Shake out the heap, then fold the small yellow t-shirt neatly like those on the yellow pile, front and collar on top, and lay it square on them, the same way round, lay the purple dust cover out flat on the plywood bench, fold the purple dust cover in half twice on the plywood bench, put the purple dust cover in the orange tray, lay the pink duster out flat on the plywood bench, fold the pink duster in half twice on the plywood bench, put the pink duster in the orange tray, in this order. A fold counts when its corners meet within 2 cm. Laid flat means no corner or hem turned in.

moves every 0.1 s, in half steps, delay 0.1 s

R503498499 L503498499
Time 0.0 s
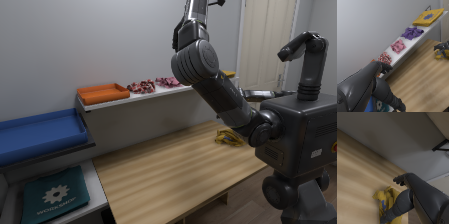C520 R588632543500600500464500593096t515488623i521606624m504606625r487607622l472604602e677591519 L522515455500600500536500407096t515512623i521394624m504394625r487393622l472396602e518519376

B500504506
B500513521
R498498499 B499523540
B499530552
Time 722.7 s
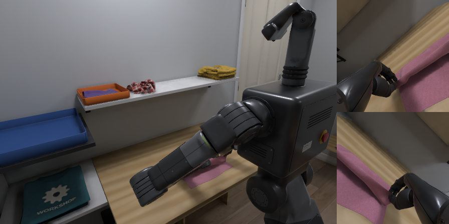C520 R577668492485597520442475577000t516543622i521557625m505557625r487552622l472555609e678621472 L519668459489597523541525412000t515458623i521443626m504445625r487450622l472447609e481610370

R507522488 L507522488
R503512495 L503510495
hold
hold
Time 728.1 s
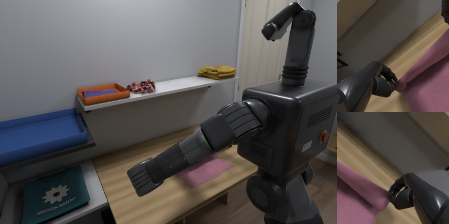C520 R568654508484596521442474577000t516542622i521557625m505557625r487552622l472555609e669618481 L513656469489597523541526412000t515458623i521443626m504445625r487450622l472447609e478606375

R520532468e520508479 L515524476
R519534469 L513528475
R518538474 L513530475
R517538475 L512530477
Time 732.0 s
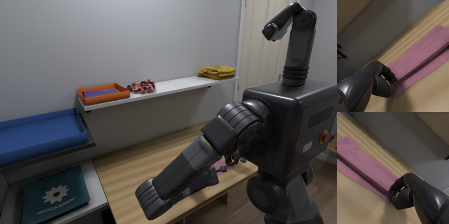C520 R584677483484596521443473577003t516540623i521558625m504558625r487558621l472560609e683623463 L524678449488596525541527413002t515459623i521443625m504442625r487444622l472442610e485615363

R503494495477500484500t500491501i500507501m500506501r500507500l500508500 L505494496475500487500t500509500i500493500m500493500r500493500l500492500
R502494497479500485500t500497500i500502500m500502500r500504500l500504500 L505494496477500488500t500502500i500499500m500499500r500499500l500497500
R500494496482500487500t500493500i500507500m500507500r500508500l500509500e484494526 L502494497479500492500t500506500i500494500m500494500r500493500l500493500
R501494498486500489500t500489500i500511500m500511500r500511500l500511500 L502494497482500491500t500510500i500490500m500490500r500489500l500490500
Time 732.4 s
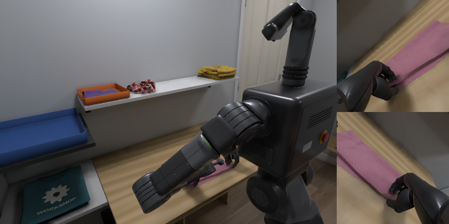C520 R585677482496600505441493580022t515528625i521565625m504565626r487565621l472567609e681622468 L525677448497600507543508410019t515470624i521436625m504436625r487436622l472434609e483612367

R501496498491500492500m500510500r500510500 Lt500512500i500488500m500488500l500488500
L500496500495500497500r500491500
hold
hold
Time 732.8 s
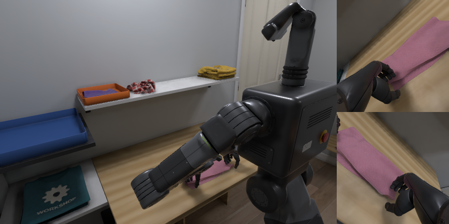C520 R585676481501600498440502580043t515518625i521576626m504576625r487576622l472578609e678621471 L525676447501600499543498410041t515481624i521425626m504425625r487425622l472423609e482611369

L500500500
hold
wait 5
L499498506
L494498513
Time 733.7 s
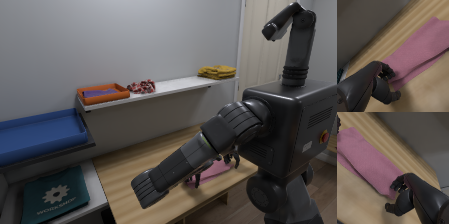C520 R585676481501600498440502580044t515517625i521576626m504576625r487577622l472578609e678621471 L525676447501600498543498410043t515482624i521424626m504424625r487423622l472422609e482611369

L491500515
L491504515
L494506510
L496506507e498498508
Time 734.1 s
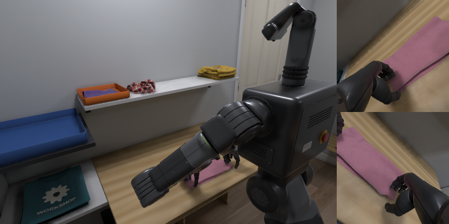C520 R585676481501600498440502580044t515517625i521576626m504576625r487577622l472578609e678621471 L524676449501600498543498410043t515482624i521424626m504424625r487423622l472422609e482611370

L499504502
R501498498
L500500500
hold
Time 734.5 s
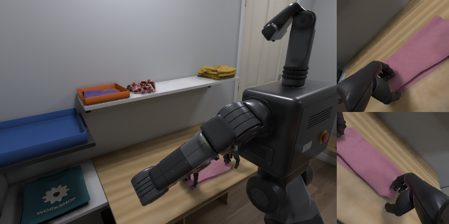C520 R585676481501600498440502580044t515517625i521576626m504576625r487577622l472578609e678621471 L524677450501600498543498410043t515482624i521424626m504424625r487423622l472422609e481611371

hold
R501502498 L503498495
R503504495 L506498490
R505506491 L510500483
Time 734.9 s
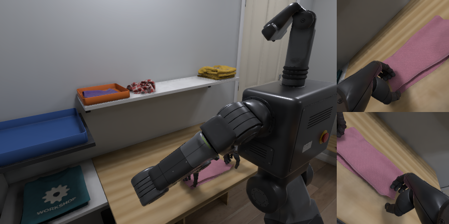C520 R585676481501600498440502580044t515517625i521576626m504576625r487577622l472578609e679621471 L524677450501600498543498410043t515482624i521424626m504424625r487423622l472422609e481611371

R507506488 L512500480
R508504486 L514500478
R509504485 L514500478
R509502485 L514502478
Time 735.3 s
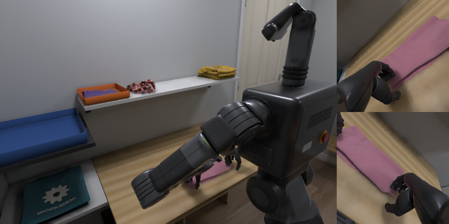C520 R587677478501600498440502580044t515517625i521576626m504576625r487577622l472578609e680622469 L526678446501600498543498410043t515482624i521424626m504424625r487423622l472422609e482612369

R508502484 L514500478
R511502481 L514500478
R512500480 L511498481
R512492484 L511492486
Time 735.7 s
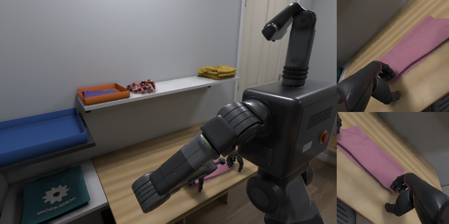C520 R589678475501600498440502580044t515517625i521576626m504576625r487577622l472578609e682622467 L529678442501600499543498410043t515482624i521424626m504424625r487423622l472422609e483612366

R509484494 L510486492
R508480502 L507480500
R506476506 L507476504e495496511
R506476509 L507474507e496496514
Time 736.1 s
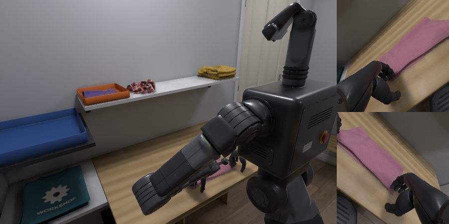C520 R591676473501600499441502580044t515517625i521576626m504576625r487577622l472578609e684621467 L531676439501600498543498410043t515482624i521424626m504424625r487423622l472422609e483612365

R507478511 L507478507
R508480517 L506480509
R506480520 L506482509
R506484518 L506484509
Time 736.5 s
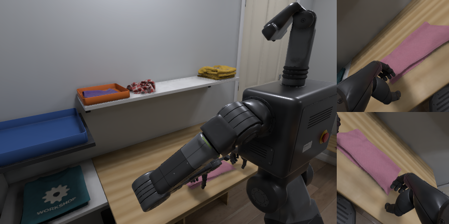C520 R592671475501600499440502580044t515517625i521576626m504576625r487577622l472578609e685618468 L532671441501600498543498410043t515482624i521424626m504424625r487423622l472422609e482612367

R503490514 L505490508
hold
R500498504 L499498502
hold
